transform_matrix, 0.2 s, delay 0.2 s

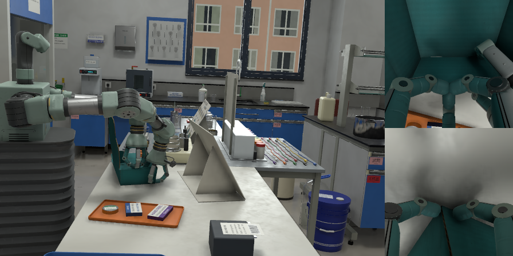R 536 -69 856, -19 2 -98, -97 -14 19, 21, tips 0 -21 132, 13 7 130, -17 9 135. L 465 -78 923, -3 -13 -99, 83 54 -9, 0, tips 0 8 129, 6 -4 131, -7 -4 130. Base. Camera 278 -1675 1389, 25 95 -17, 97 -25 5
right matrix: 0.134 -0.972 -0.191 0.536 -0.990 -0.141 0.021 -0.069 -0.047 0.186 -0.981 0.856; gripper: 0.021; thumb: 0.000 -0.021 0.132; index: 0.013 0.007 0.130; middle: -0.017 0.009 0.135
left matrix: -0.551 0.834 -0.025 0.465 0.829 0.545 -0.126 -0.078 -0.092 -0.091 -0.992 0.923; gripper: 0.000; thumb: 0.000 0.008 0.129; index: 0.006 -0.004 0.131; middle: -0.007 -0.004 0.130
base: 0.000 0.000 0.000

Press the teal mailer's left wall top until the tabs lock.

right matrix: 0.130 -0.971 -0.200 0.534 -0.990 -0.137 0.024 -0.068 -0.051 0.195 -0.980 0.861; gripper: 0.005; thumb: 0.000 -0.007 0.124; index: -0.006 -0.001 0.115; middle: 0.005 -0.002 0.113
left matrix: -0.555 0.831 -0.034 0.464 0.828 0.548 -0.117 -0.076 -0.079 -0.093 -0.993 0.923; thumb: 0.000 0.009 0.131; index: 0.004 -0.004 0.131; middle: -0.002 -0.001 0.131
